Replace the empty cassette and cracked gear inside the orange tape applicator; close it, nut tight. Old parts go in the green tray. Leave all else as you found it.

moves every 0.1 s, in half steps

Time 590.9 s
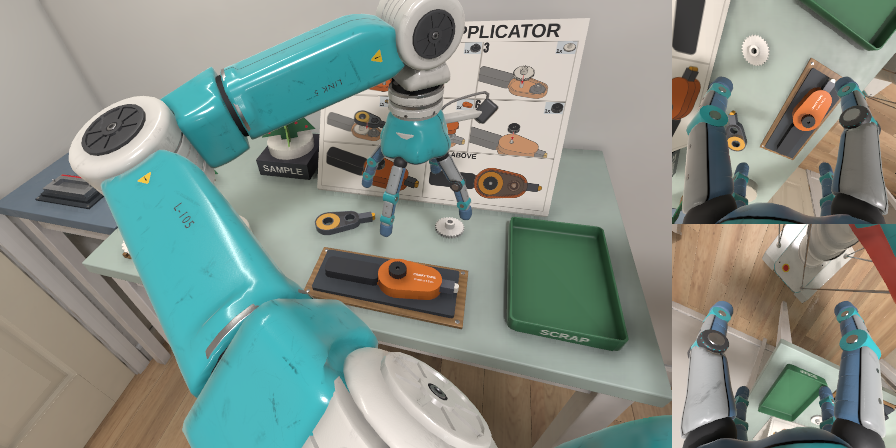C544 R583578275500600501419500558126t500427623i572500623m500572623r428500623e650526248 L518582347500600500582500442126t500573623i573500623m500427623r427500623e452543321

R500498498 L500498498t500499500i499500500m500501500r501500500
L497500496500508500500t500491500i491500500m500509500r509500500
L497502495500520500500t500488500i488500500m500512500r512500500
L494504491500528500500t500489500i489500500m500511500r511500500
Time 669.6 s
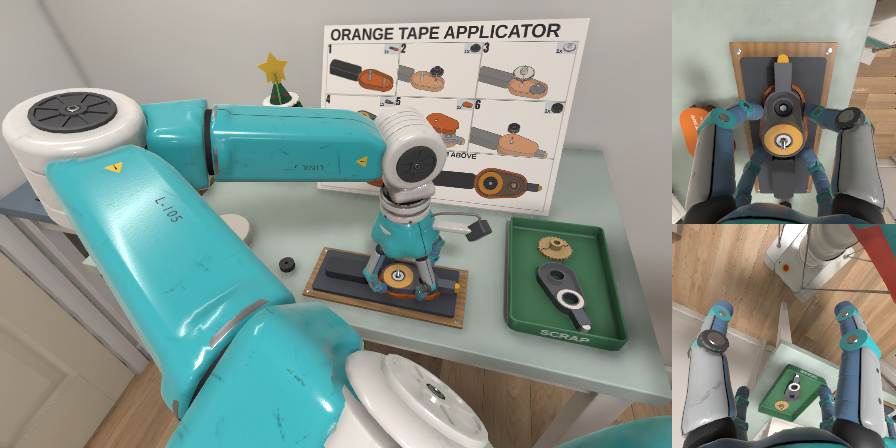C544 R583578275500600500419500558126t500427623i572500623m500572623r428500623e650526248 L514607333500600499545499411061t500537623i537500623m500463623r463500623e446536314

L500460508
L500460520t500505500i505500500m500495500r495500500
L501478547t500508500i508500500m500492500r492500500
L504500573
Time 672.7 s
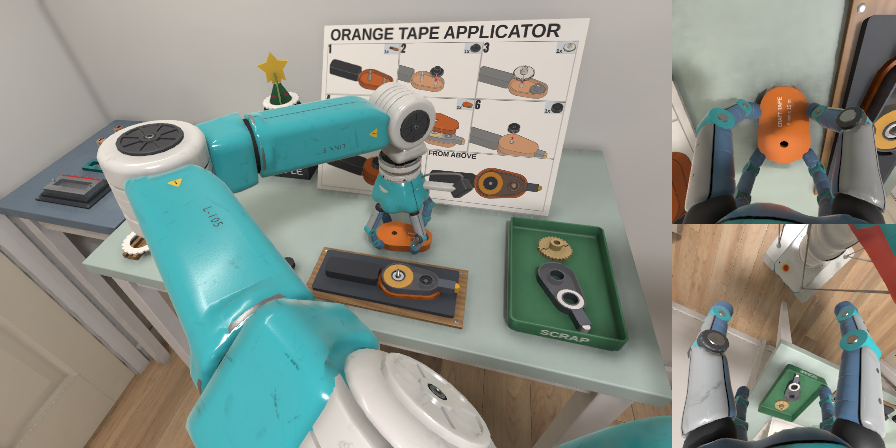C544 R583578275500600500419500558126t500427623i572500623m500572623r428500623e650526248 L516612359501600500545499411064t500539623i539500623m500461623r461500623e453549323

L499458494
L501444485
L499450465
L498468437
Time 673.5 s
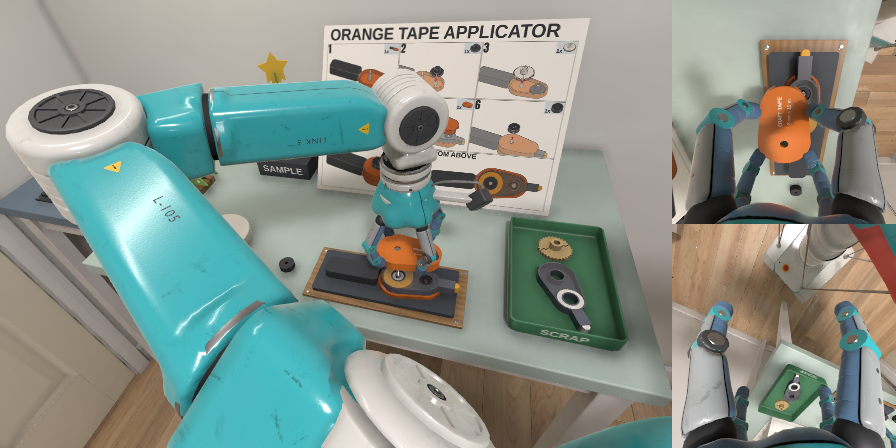C544 R583578275500600500419500558126t500427623i572500623m500572623r428500623e650526248 L515600338500600500545500411064t500539623i539500623m500461623r461500623e446536315

L498498470
L500498488
hold
hold
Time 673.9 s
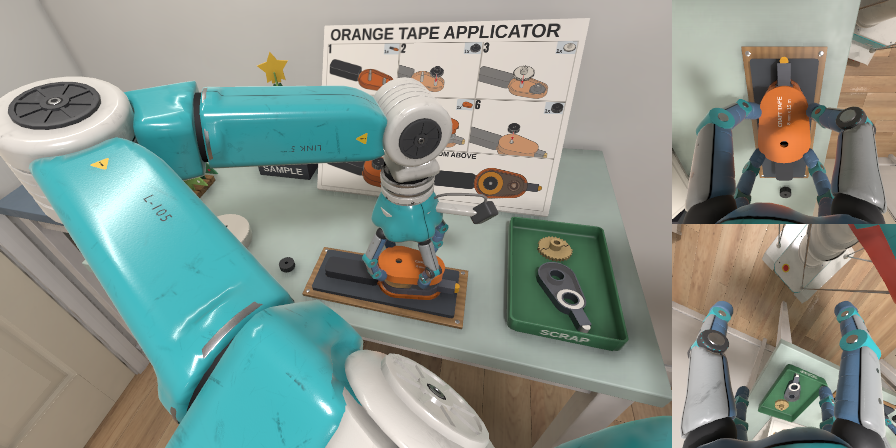C544 R583578275500600500419500558126t500427623i572500623m500572623r428500623e650526248 L514600334500600500545500411064t500539623i539500623m500461623r461500623e446534313

L498506500498500498500
L496514501
L498516498
L500516498
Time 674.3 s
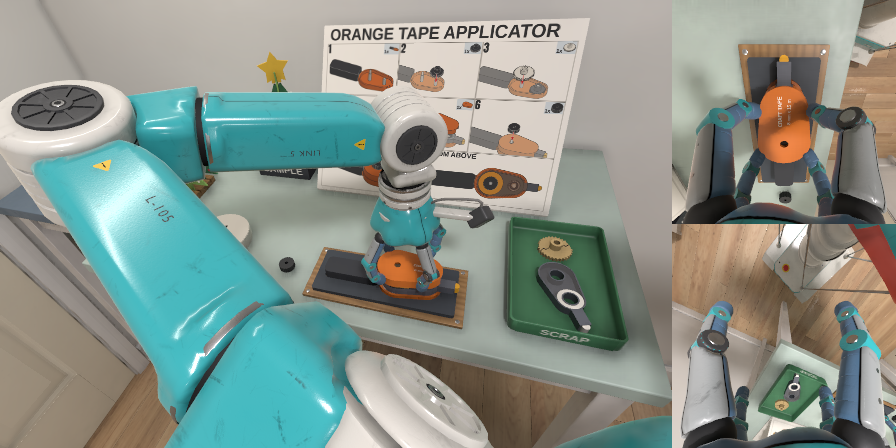C544 R583578275500600500419500558126t500427623i572500623m500572623r428500623e650526248 L514602334501600499545499411064t500539623i539500623m500461623r461500623e446535314

L500516498
L498514500
L498512500
L500510498
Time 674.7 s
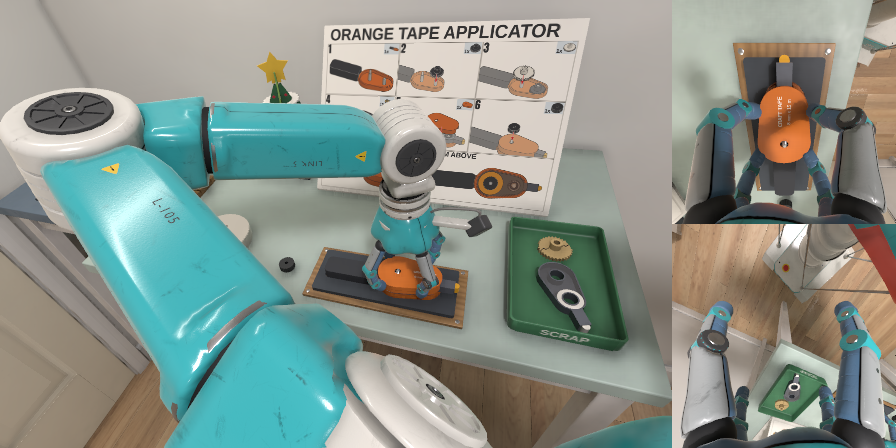C544 R583578275500600500419500558126t500427623i572500623m500572623r428500623e650526248 L514606334501600499545499411064t500539623i539500623m500461623r461500623e446537314

hold
hold
L500498500
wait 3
Lt500494499i492500499m500508499r509500499
Lt500501500i499500500m500501500r501500500
Lt500501500i501500500m500499500r499500500
Lt500502500i503500500m500497500r497500500
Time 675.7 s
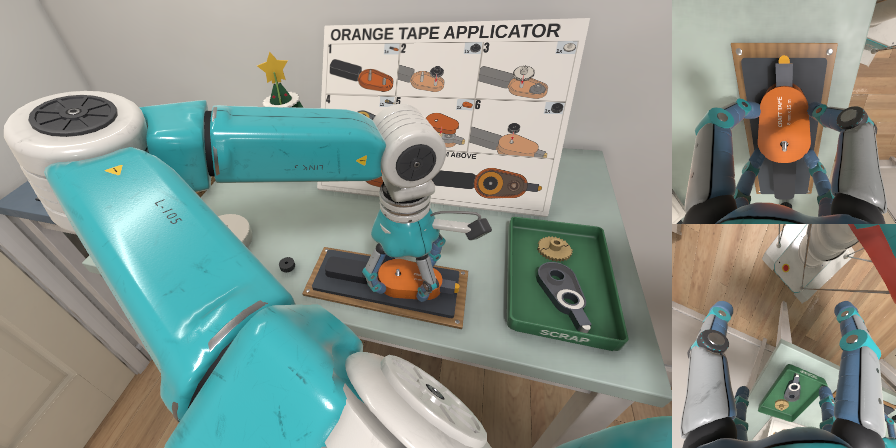C544 R583578275500600500419500558126t500427623i572500623m500572623r428500623e650526248 L514607334501600499545499411067t500540623i540500623m500460623r460500623e446537314

Lt500503500i503500500m500497500r497500500
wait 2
Li501500500m500499500
L500490498i501500500m500499500
L500476498
L494462501500498500500
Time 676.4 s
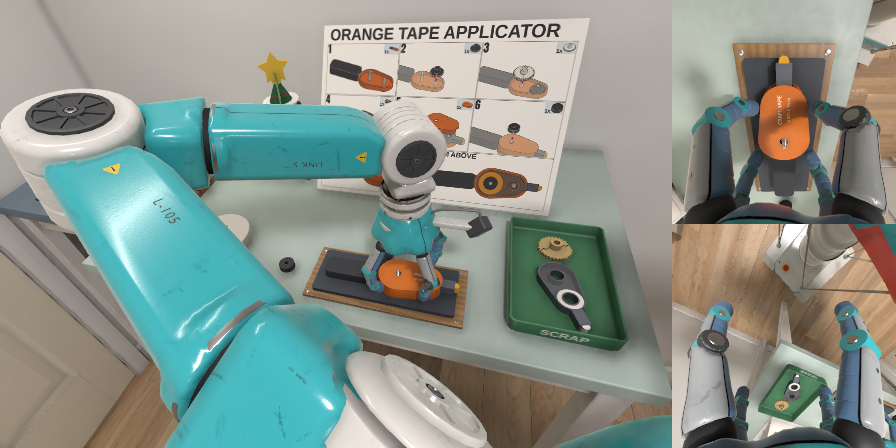C544 R583578275500600500419500558126t500427623i572500623m500572623r428500623e650526248 L514606334501600499545499411073t500543623i543500623m500457623r457500623e446536314

L486458503500492500500
L471466508500484500500t500492500i492500500m500508500r508500500
L454484513500474500500t500488500i488500500m500512500r512500500
L440500516500468500500t500488500i488500500m500512500r512500500
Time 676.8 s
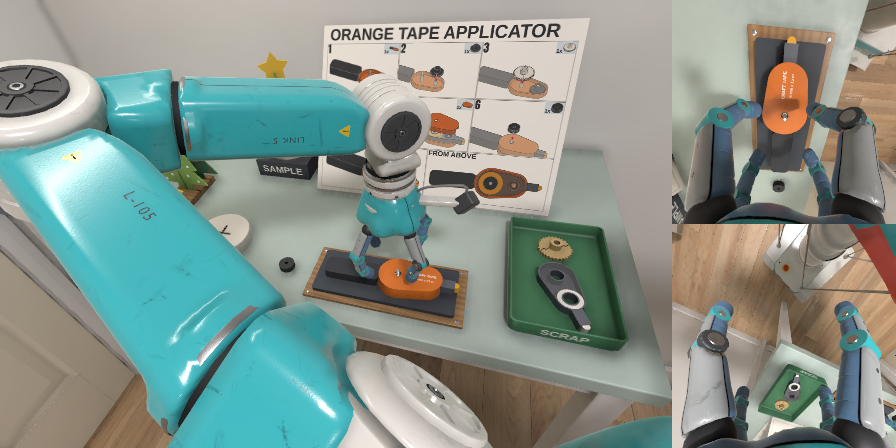C544 R583578275500600500419500558126t500427623i572500623m500572623r428500623e650526248 L508599336501600499555499416061t500537623i538500623m500462623r462500623e443528308

L436504517500466500500t500492500i492500500m500508500r508500500
L436504517500466502500t500496499i494500499m500506499r506500499
L436504519500464502500t500497500i497500500m500503500r502500500
L436504519500464500500i497500499m500503499r503500499
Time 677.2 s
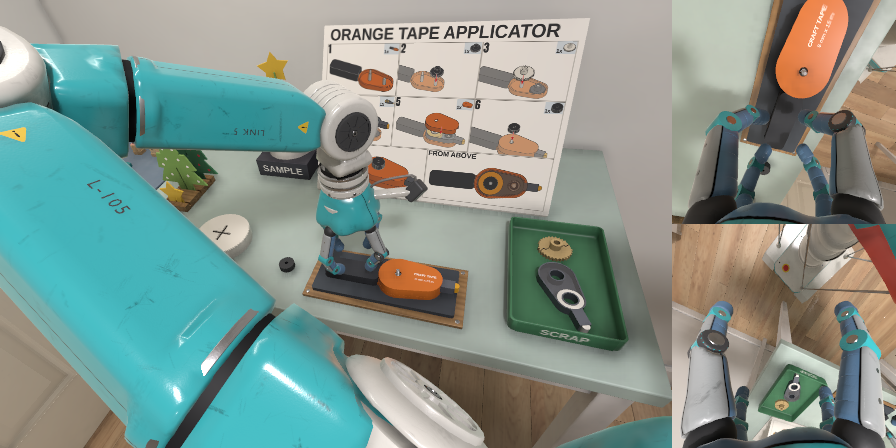C544 R583578275500600500419500558126t500427623i572500623m500572623r428500623e650526248 L495601340501600499575499433044t500529623i529500623m500471623r471500623e442518300

L436504519500464500500t500494499i491500498m500509498r509500498
L436502519500466502500t500499500i499500500m500501500r501500500e498482478
L436504517500466502500t500495499i494500499m500506499r506500499e496488482
L436504519502466500500t500501501i502500502m500498502r498500502
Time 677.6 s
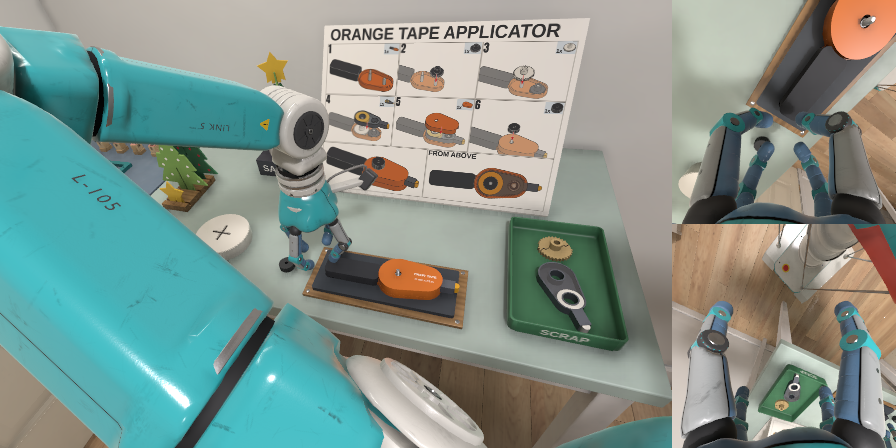C544 R583578275500600500419500558126t500427623i572500623m500572623r428500623e650526248 L481602344500600499589499455036t500525622i525500622m500475622r475500622e442513295

L436504517502466500500i502500501m500498501r498500501
L444502515500468502500
L458502513500476502500
L473500508500486502500
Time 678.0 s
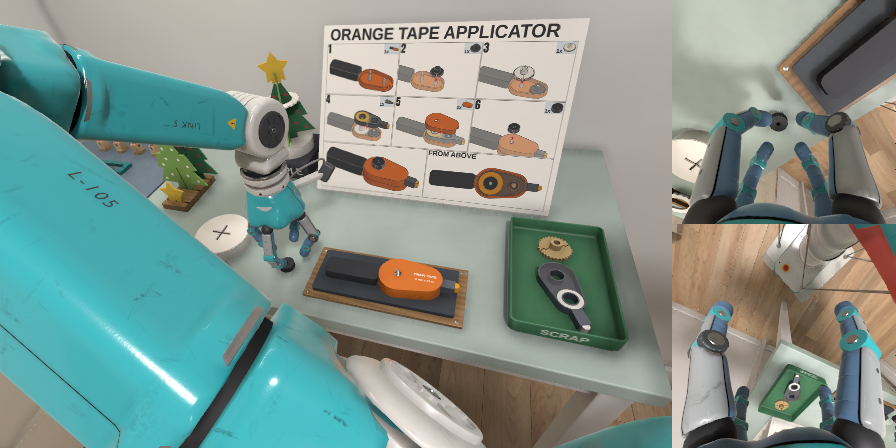C544 R583578275500600500419500558126t500427623i572500623m500572623r428500623e650526248 L470603348500600500597500476039t500526623i526500623m500474623r474500623e442511293

L488498502
L498498498500498500500
hold
hold
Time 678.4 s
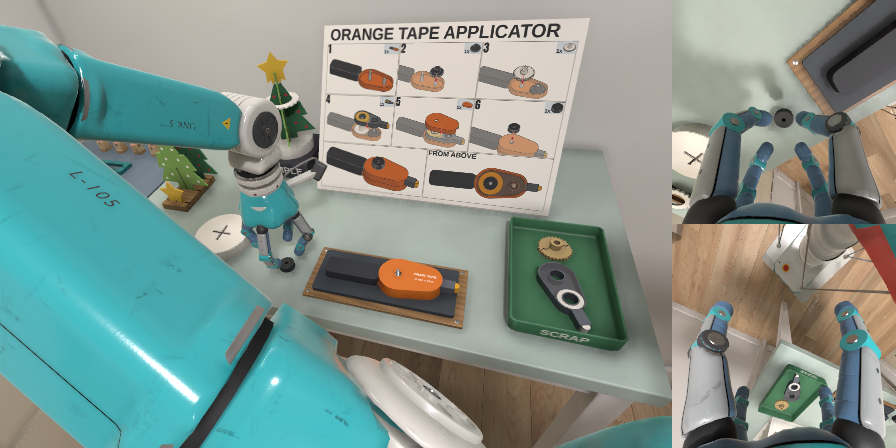C544 R583578275500600500419500558126t500427623i572500623m500572623r428500623e650526248 L468604348500600500598500479039t500526623i526500623m500474623r473500623e442511293

L500506498
L500518498
L498526500
L498530500
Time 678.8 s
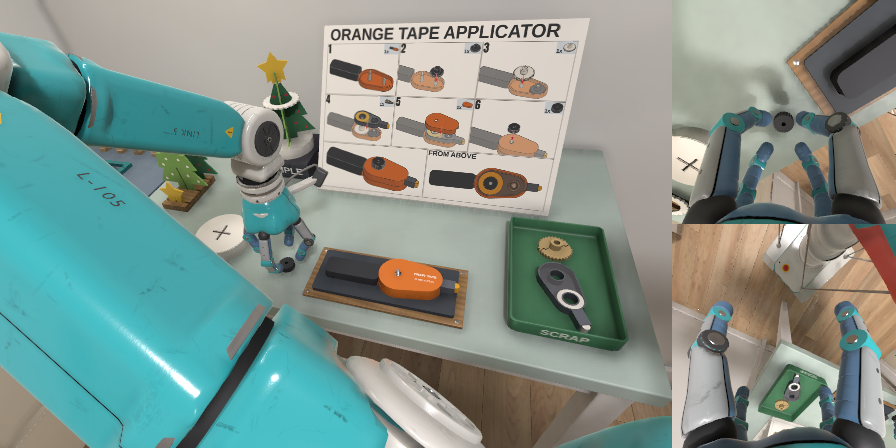C544 R583578275500600500419500558126t500427623i572500623m500572623r428500623e650526248 L468607348500600500598500479039t500526623i526500623m500474623r473500623e442513294

L500526500
L500518500
L500510498
hold
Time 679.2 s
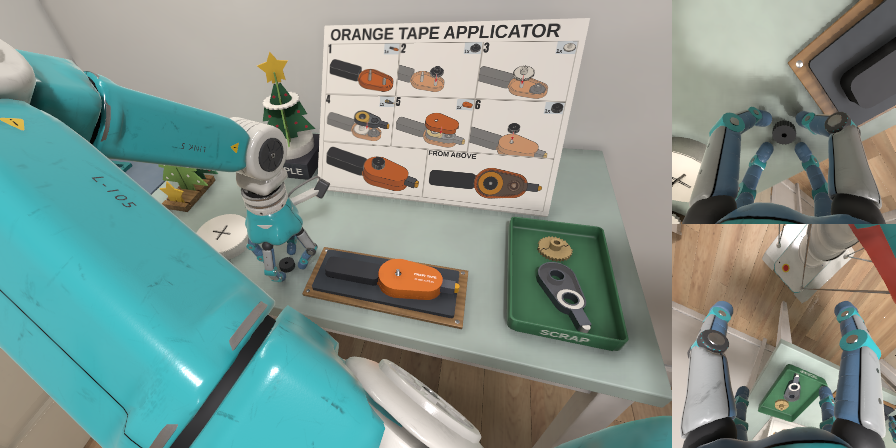C544 R583578275500600500419500558126t500427623i572500623m500572623r428500623e650526248 L468612348500600500598500479039t500526623i526500623m500474623r473500623e441515297

hold
Lt500495500i496500500m500504500r504500500
Lt500490500i489500500m500511500r511500500
Lt500496498i494500498m500506498r505500498
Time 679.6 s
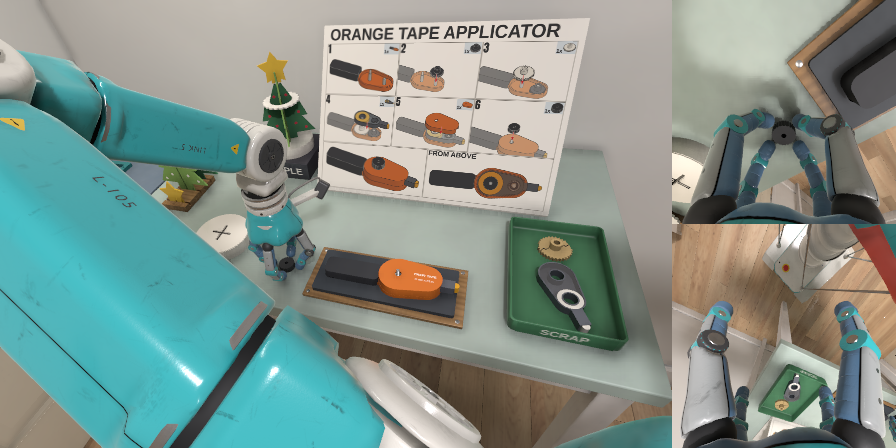C544 R583578275500600500419500558126t500427623i572500623m500572623r428500623e650526248 L468612348500600500598500479027t500520623i521500623m500479623r479500623e441515297

Lt500497500i498500500m500502500r502500500
Lt500499500i499500500m500501500r501500500
Lt500493498i492500497m500508497r508500497
Lt500498500i498500500m500502500r502500500
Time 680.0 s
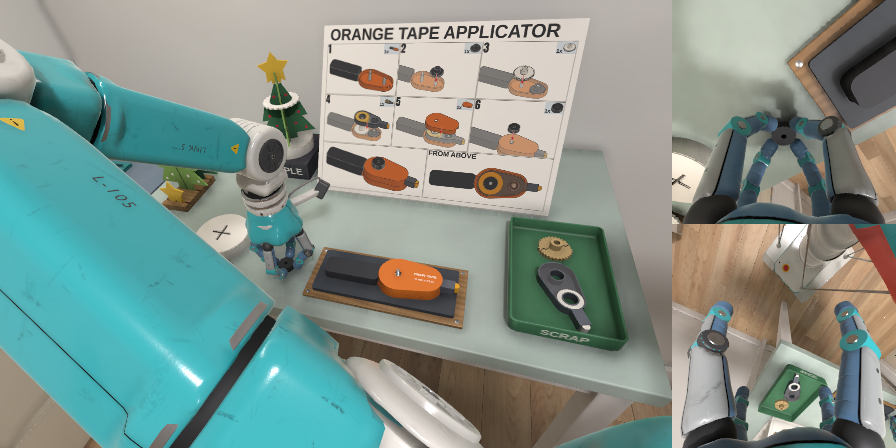C544 R583578275500600500419500558126t500427623i572500623m500572623r428500623e650526248 L468612348500600500598500479022t500517622i518500622m500482622r482500622e441515297

Lt500501501i502500501m500498501
Lt500496498i495500498m500506498r505500498
Lt500490495i487500493m500514493r513500494
L500496500t500487493i481500490m500519490r518500491
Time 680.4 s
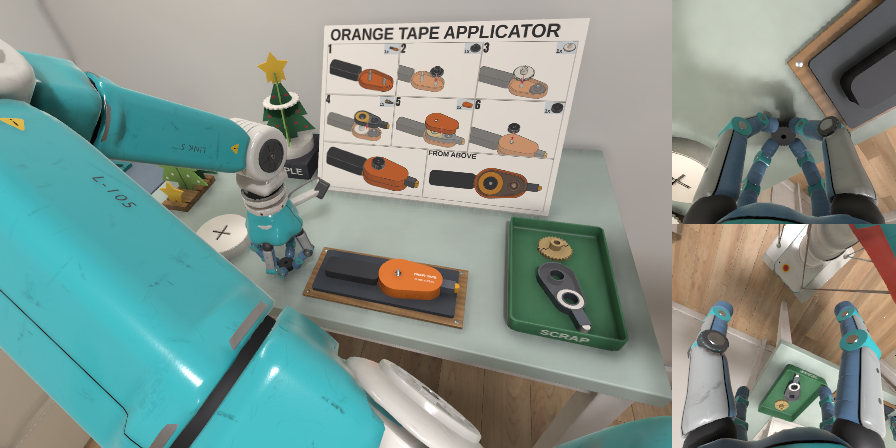C544 R583578275500600500419500558126t500427623i572500623m500572623r428500623e650526248 L468612348500600500598500479020t500517622i517500622m500483622r483500622e441515297

L500484500i483500492m500517491
L500466500i484500492
L504448497500498500500r516500492
L513440493500494500500
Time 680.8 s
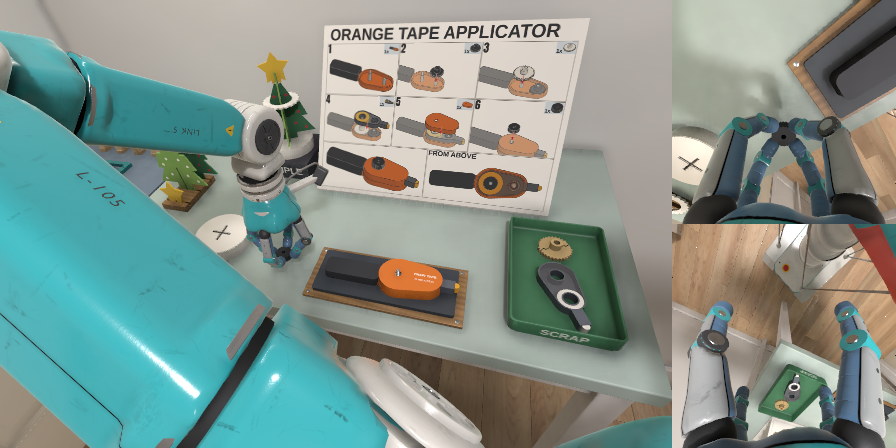C544 R583578275500600500419500558126t500427623i572500623m500572623r428500623e650526248 L469604348500600500598500480020t500516622i517500622m500483622r483500622e442512294

L530448488500482500500
L548466484500472500500
L556480483500468500500
L560490482500466500500
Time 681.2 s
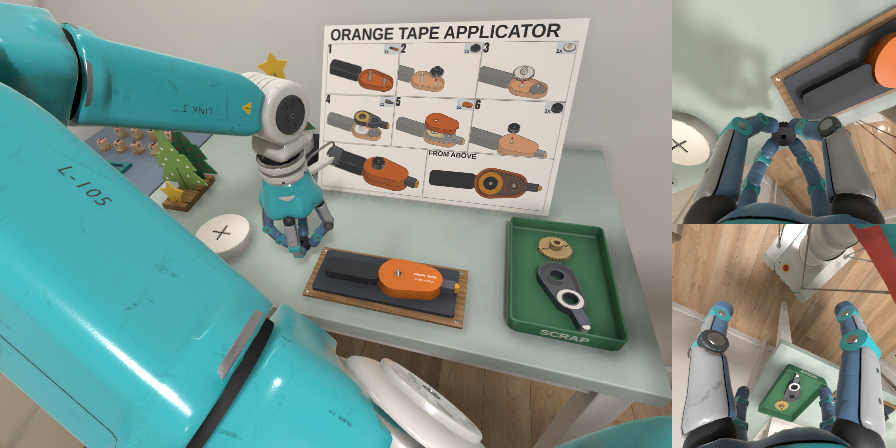C544 R583578275500600500419500558126t500427623i572500623m500572623r428500623e650526248 L479598345499600500600501500020t500516622i517500622m500483622r483500622e443509292

L561492479500464498500
L561494479500464498500
L559492480500466500500
L561492479500466500500
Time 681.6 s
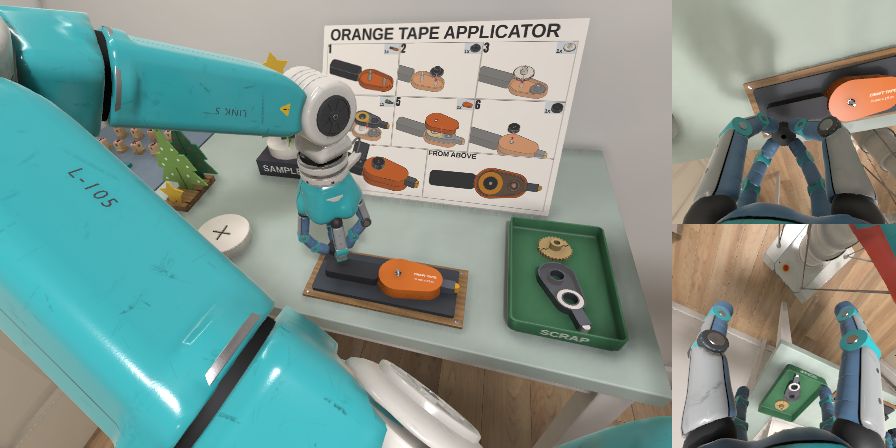C544 R583578275500600500419500558126t500427623i572500623m500572623r428500623e650526248 L491597341500600500597500523020t500516622i517500622m500483622r483500622e443512296

L562492481502464498500
L559494480500464498500
L559494480500464500500
L560492482500466500500
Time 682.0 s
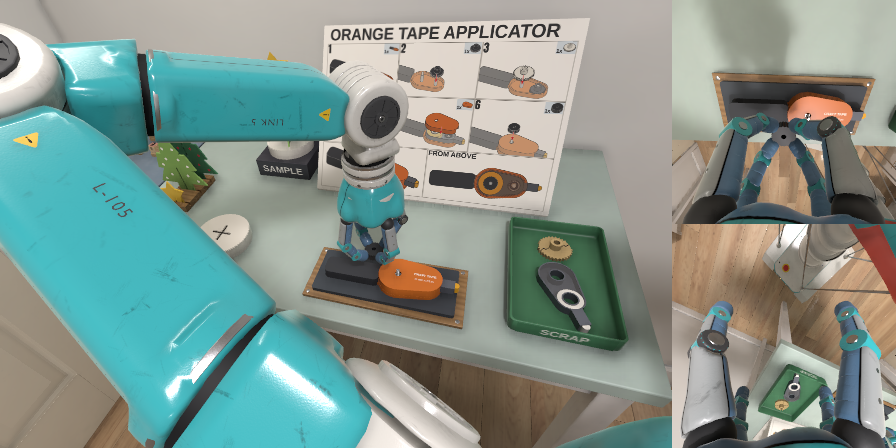C544 R583578275500600501419500558126t500427623i572500623m500572623r428500623e650526248 L504596337500600500588500548020t500516622i517500622m500483622r483500622e443521304

L548492484500472500500
L534496487500472500500
L519496494500448500500
L505498497500416500500
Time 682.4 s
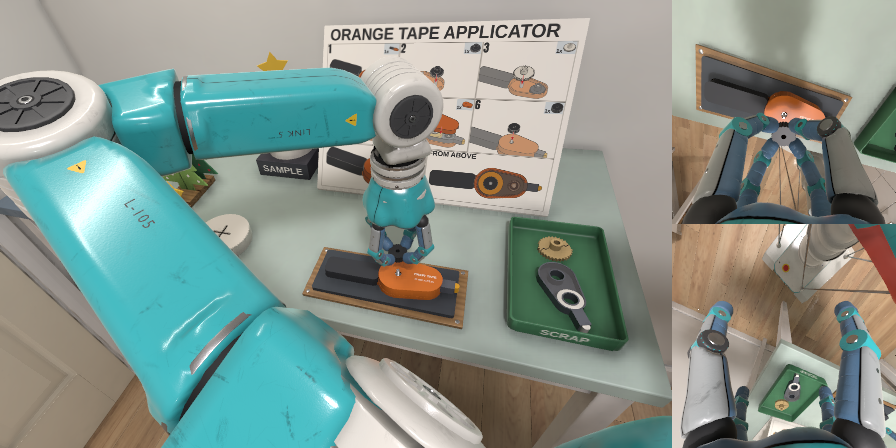C544 R583578275500600500419500558126t500427623i572500623m500572623r428500623e650526248 L512595335500600500565500576020t500516622i517500622m500483622r483500622e444532311

L500498500500400500500
L498498498500398500500
L500498498502398500500
L500498498502398500500
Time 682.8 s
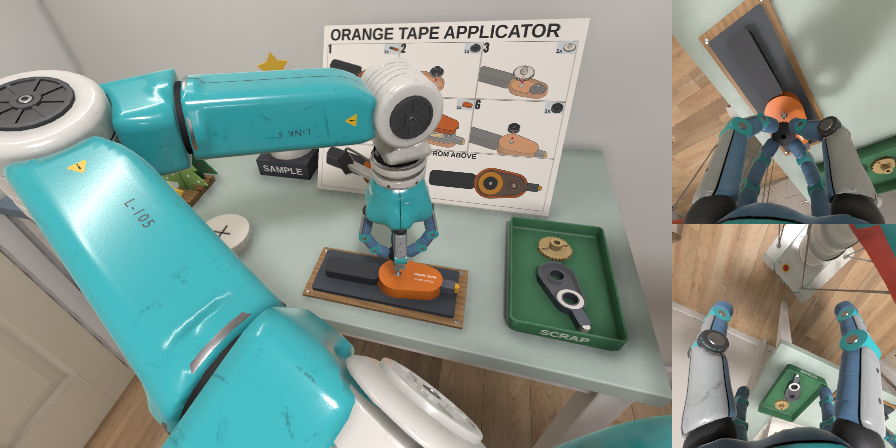C544 R583578275500600500419500558126t500427623i572500623m500572623r428500623e650526248 L512595334500600500504500600020t500516622i517500622m500483622r483500622e444532311

L500496498500398500500
L498496500500398500500
L500498500500398500500
L500498498500404500500
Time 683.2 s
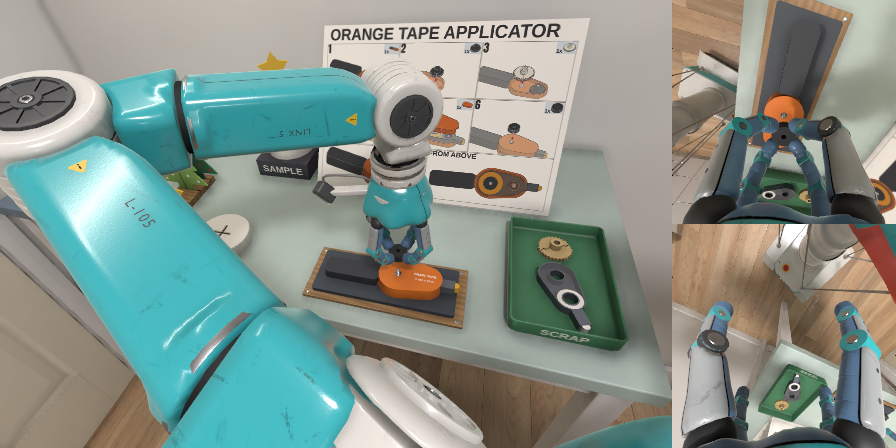C544 R583578275500600500419500558126t500427623i572500623m500572623r428500623e650526248 L512595334500600500428500569020t500516622i517500622m500483622r483500622e444532311

L500498498500440500500
L500498500502478500500
hold
hold
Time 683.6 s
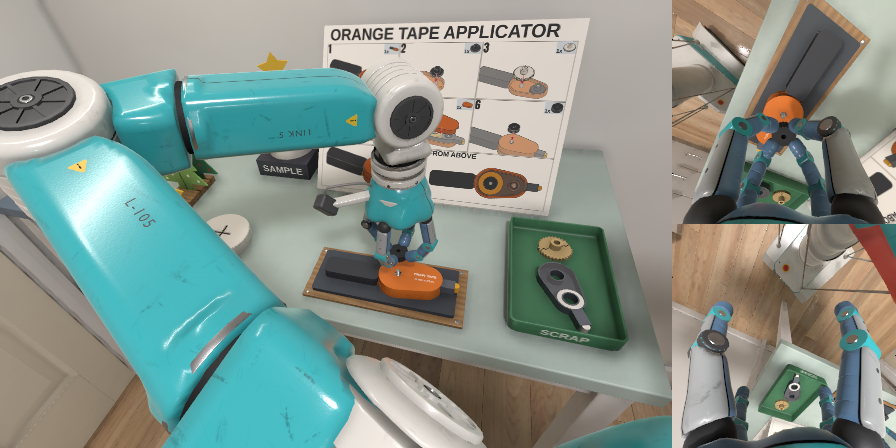C544 R583578275500600500419500558126t500427623i572500623m500572623r428500623e650526248 L512595335500600500416500555020t500516622i517500622m500483622r483500622e444532311

L498508498
L498518498
L497524496
L499526496
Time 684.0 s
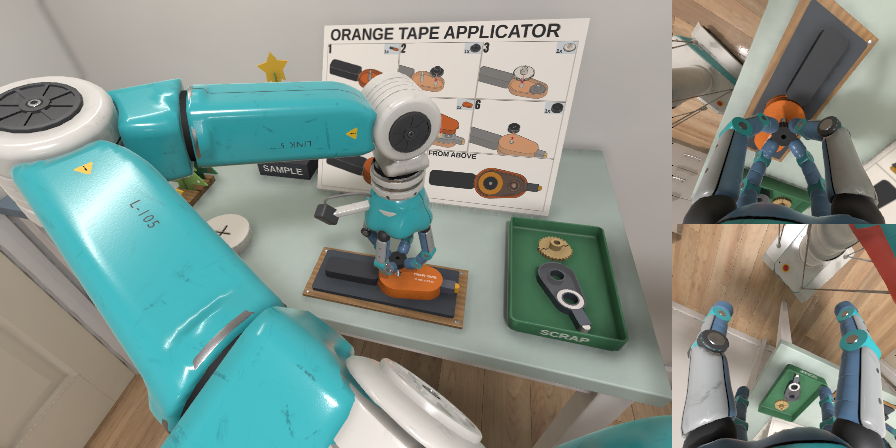C544 R583578275500600500419500558126t500427623i572500623m500572623r428500623e650526248 L511599334500600500417500555020t500516622i517500622m500483622r483500622e444533311

L500520498
L500514500
L498510500
L498508498500508500500
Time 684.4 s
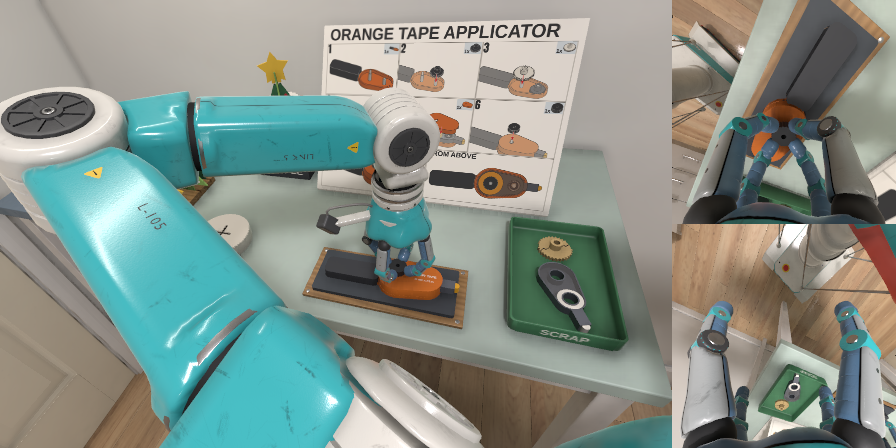C544 R583578275500600500419500558126t500427623i572500623m500572623r428500623e650526248 L512603334500600500417500555020t500516622i517500622m500483622r483500622e444535312

L500504498500544500500
L502498500500584500500e502496502
L500498500500606500500
L500498500500610500500
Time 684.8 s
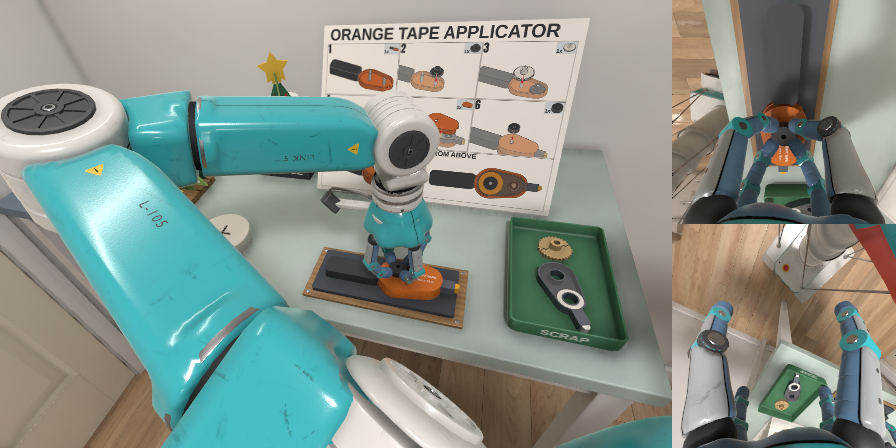C544 R583578275500600500419500558126t500427623i572500623m500572623r428500623e650526248 L512603335500600500465500593020t500516622i517500622m500483622r483500622e444535312

L500498498498610500500
L500498498498608500500
L500498498500608500500
L500498498500608500500
